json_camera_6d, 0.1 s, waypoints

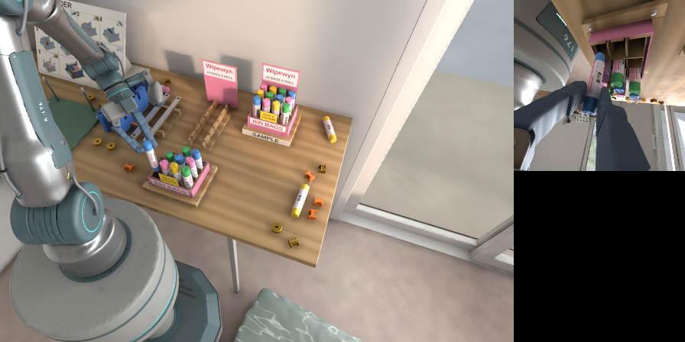R -300 -74 870, 46 85 25, 76 -52 38, 22. Base. Camera 827, 2 -59 -80
{"arm": {"position": [-0.300, -0.074, 0.870], "rotation": [-0.455, -0.015, 0.890, 0.762, -0.523, 0.381], "gripper": 0.022}, "base": [0.000, 0.000, 0.000]}

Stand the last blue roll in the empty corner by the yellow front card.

{"arm": {"position": [-0.300, -0.062, 0.887], "rotation": [-0.463, -0.010, 0.886, 0.762, -0.516, 0.392], "gripper": 0.020}, "base": [0.001, 0.000, 0.000]}
